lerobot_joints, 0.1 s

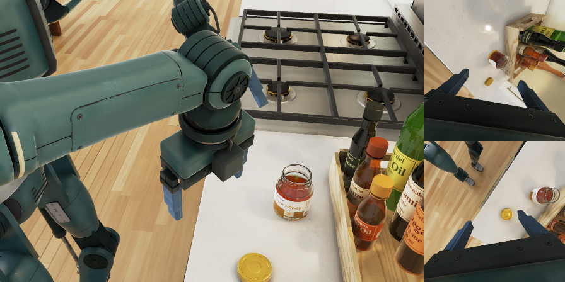R joints 114 47 -112 102 -66 76 -89, 451 -183 203, -6 19 -98, 67 74 11, 98. L joints 86 50 -96 123 52 -47 -33, 480 78 158, 54 -47 -70, 64 -31 70, 107. Torso joints 492. Camera 506 -569 595, -10 78 -62, 99 13 1
{"right_j1.pos": 113.5, "right_j2.pos": 46.9, "right_j3.pos": -111.9, "right_j4.pos": 101.9, "right_j5.pos": -65.6, "right_j6.pos": 76.3, "right_j7.pos": -89.0, "right_grip.pos": 89, "left_j1.pos": 86.2, "left_j2.pos": 50.1, "left_j3.pos": -96.3, "left_j4.pos": 122.8, "left_j5.pos": 51.9, "left_j6.pos": -47.4, "left_j7.pos": -33.4, "left_grip.pos": 97, "t1.pos": 491.7}

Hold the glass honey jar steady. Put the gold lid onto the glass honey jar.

{"right_j1.pos": 109.6, "right_j2.pos": 45.0, "right_j3.pos": -112.6, "right_j4.pos": 96.2, "right_j5.pos": -65.5, "right_j6.pos": 73.6, "right_j7.pos": -86.4, "right_grip.pos": 86, "left_j1.pos": 82.4, "left_j2.pos": 49.6, "left_j3.pos": -99.0, "left_j4.pos": 121.1, "left_j5.pos": 37.1, "left_j6.pos": -39.8, "left_j7.pos": -42.3, "left_grip.pos": 97, "t1.pos": 491.7}
